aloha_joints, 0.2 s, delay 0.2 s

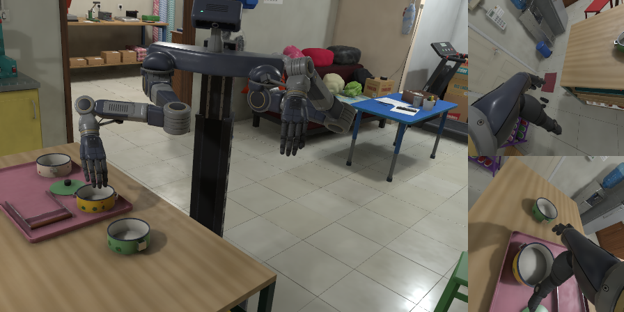R joints -26 81 91 105 -46 -104 -107, 466 -286 106, 0 0 -100, 84 54 0, 96, tips 15 -36 106, 21 130 107, 4 130 108, -13 131 104, -30 123 86. L joints 65 90 -51 102 77 -98 31, 478 303 314, 0 0 -100, -100 0 0, 96, tips 15 12 123, 21 -106 124, 4 -106 125, -13 -107 122, -28 -104 102. Torso joints 569. Base. Camera 1684 264 748, -92 -8 -38, -13 99 9
[1.127, 1.578, -0.882, 1.776, 1.338, -1.709, 0.545, 1.00, 0.015, 0.012, 0.123, 0.021, -0.106, 0.124, 0.004, -0.106, 0.125, -0.013, -0.107, 0.122, -0.028, -0.104, 0.102, -0.449, 1.421, 1.590, 1.829, -0.809, -1.816, -1.871, 1.00, 0.015, -0.036, 0.106, 0.021, 0.130, 0.107, 0.004, 0.130, 0.108, -0.013, 0.131, 0.104, -0.030, 0.123, 0.086, 0.569, 0.000, 0.000, 0.000]

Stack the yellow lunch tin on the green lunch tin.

[1.126, 1.581, -0.880, 1.773, 1.341, -1.711, 0.544, 1.00, 0.015, 0.012, 0.123, 0.021, -0.106, 0.124, 0.004, -0.106, 0.125, -0.013, -0.107, 0.122, -0.028, -0.104, 0.102, -0.382, 1.375, 1.624, 1.774, -0.771, -1.829, -1.951, 1.00, 0.015, -0.037, 0.106, 0.021, 0.130, 0.107, 0.004, 0.130, 0.108, -0.013, 0.130, 0.104, -0.030, 0.124, 0.084, 0.568, 0.000, 0.000, 0.000]
